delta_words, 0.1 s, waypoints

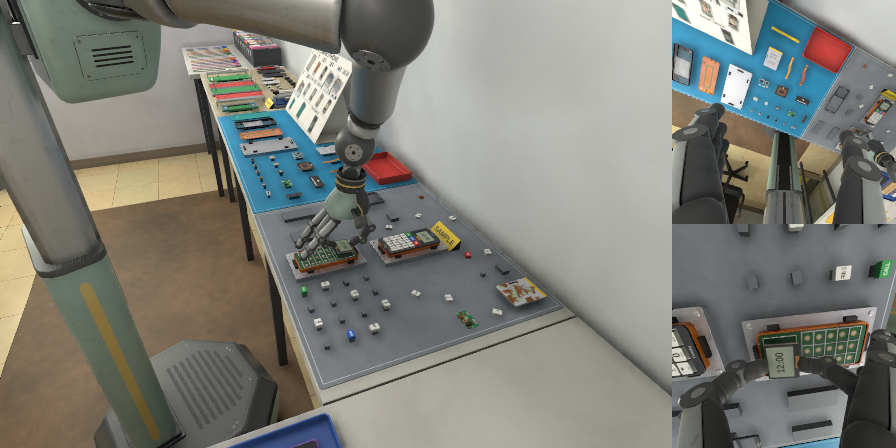R 14 523 687, -9 100 -3, -93 -10 -34, 29, tips 0 -26 129, 23 96 135, 0 21 130, -23 91 138. L -58 128 1158, 0 100 0, 65 0 -76, 126, tips 0 76 145, 23 -74 147, 0 -74 147, -23 -74 147. Base. Camera 557, 0 56 83, 100 0 0

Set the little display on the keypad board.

R right 1 down 6 near 1 tipright 1 close 15t500503499i500500500m500498499r500500500 L near 1 tipaway 0 B500500500
